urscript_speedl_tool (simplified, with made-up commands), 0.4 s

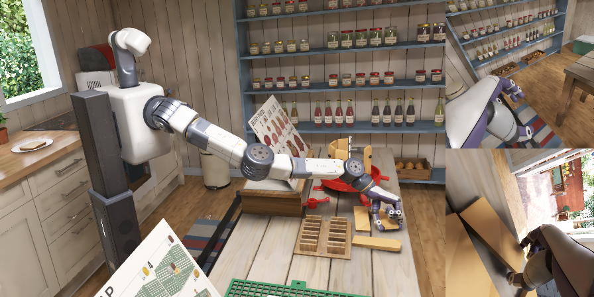R 477 725 1110, 1 87 -50, 100 0 2, 30, tips 15 16 125, 15 77 126, 6 43 74, -10 40 66, -22 39 60. L -234 532 1998, 46 86 -21, -60 12 -79, 53, tips 15 -13 124, 24 -81 126, 7 -81 125, -10 -40 66, -21 -39 60. Base. Camera 744, -4 34 94, 99 11 0

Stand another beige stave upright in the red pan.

right: speedl(in_tool([0.000, 0.001, 0.005, 0.00, 0.00, 0.00]), a=5)
right: rq_move(222)
right: set_thumb([0.000, 0.011, -0.002])
right: set_index([0.002, -0.013, -0.002])
right: set_middle([0.000, -0.001, -0.007])
right: set_ring([0.000, 0.001, -0.006])
right: set_little([0.002, 0.000, -0.004])
left: speedl(in_tool([0.000, 0.000, 0.000, 0.00, 0.00, 0.00]), a=5)
left: rq_move(114)
left: set_thumb([0.000, 0.000, 0.000])
left: set_index([0.000, 0.000, 0.000])
left: set_middle([0.000, 0.000, 0.000])
left: set_ring([0.000, 0.000, 0.000])
left: set_little([0.000, 0.000, 0.000])
set_base([0.000, 0.000, 0.000])
